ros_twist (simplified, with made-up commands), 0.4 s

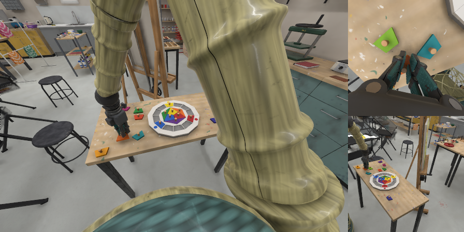R 603 81 855, 0 0 -100, -77 -64 0, 13. Base. Head -21 43. Camera 127 -29 1349, 68 -26 -68, -36 -93 0

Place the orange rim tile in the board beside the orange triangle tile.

twist: {linear: {x: 0.063, y: -0.181, z: 0.088}, angular: {x: 0.00, y: 0.03, z: 0.90}}
gripper: {position: 0.000}
cmd_vel: {linear: {x: 0.000, y: 0.000}, angular: {z: 0.000}}
head: {pan: 0.00, tilt: 0.00}
